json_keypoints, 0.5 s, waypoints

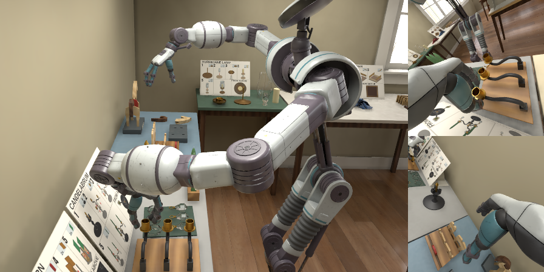R 623 -489 1171, -1 0 -100, 85 53 0, 119, tips 21 -14 152, 30 130 154, 6 130 154. L 652 344 900, -1 1 -100, 82 57 0, 42, tips 22 -26 153, 34 -88 154, 9 -89 155. Base. Camera 564 1438 1653, -8 -92 -37, -100 7 4
{"right": {"points": [624.2, -489.6, 1290.6, 564.5, -526.1, 1170.9, 682.1, -452.0, 1170.3], "thumb": [21.3, -13.6, 151.9], "index": [29.9, 129.7, 153.6], "middle": [5.8, 130.3, 154.5]}, "left": {"points": [653.0, 342.5, 1019.6, 677.4, 361.9, 899.7, 626.7, 326.6, 899.6], "thumb": [21.7, -26.3, 153.1], "index": [33.5, -88.1, 154.4], "middle": [9.3, -88.9, 154.7]}, "base": [0.0, 0.0, 0.000]}

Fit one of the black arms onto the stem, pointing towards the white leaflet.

{"right": {"points": [624.1, -488.8, 1290.6, 564.2, -525.7, 1171.1, 682.2, -452.2, 1170.1], "thumb": [21.2, -13.5, 151.9], "index": [30.0, 129.5, 153.6], "middle": [5.7, 130.2, 154.5]}, "left": {"points": [653.4, 341.8, 1012.2, 663.6, 351.3, 892.3, 642.0, 336.2, 892.1], "thumb": [21.8, -41.0, 151.4], "index": [32.7, -74.1, 153.7], "middle": [8.3, -74.0, 152.9]}, "base": [-0.1, 0.1, 0.000]}
